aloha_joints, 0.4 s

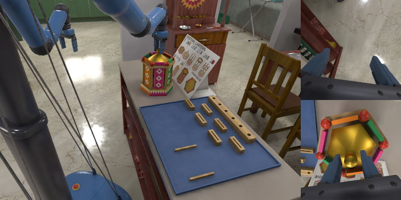R joints -10 49 47 0 -96 37, 690 -114 1070, 0 0 -100, 45 89 0, 44. L joints 27 17 96 0 -114 -27, 482 418 1041, 0 0 -100, 0 100 0, 94. Torso joints 842. Base. Camera -376 -631 1535, 72 38 -57, 49 -87 3
[0.466, 0.305, 1.679, 0.000, -1.985, -0.466, 1.00, -0.166, 0.856, 0.824, -0.001, -1.677, 0.638, 0.47, 0.842, 0.000, 0.000, 0.000]

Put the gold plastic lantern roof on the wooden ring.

[0.467, 0.305, 1.679, 0.000, -1.984, -0.467, 1.00, -0.166, 0.868, 0.948, -0.001, -1.813, 0.638, 0.47, 0.842, 0.000, 0.000, 0.000]
